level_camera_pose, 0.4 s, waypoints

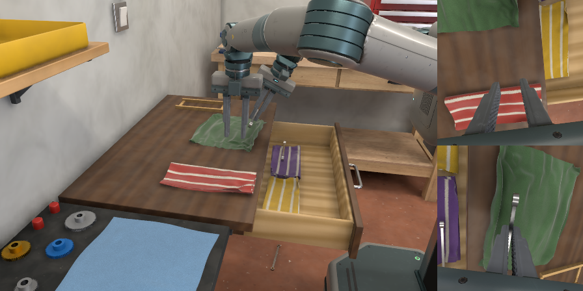R 129 459 1154, -41 91 10, -88 -42 23, 6. L 49 411 906, -1 100 0, 98 1 -22, 34. Base. Camera 1333, 0 45 89, 100 -1 0
R532615538459591510412458523006 L512603477499600500598501478034 B500500500

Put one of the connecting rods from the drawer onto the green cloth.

R518615537443581513422442523000 L512603477500600501598500478034
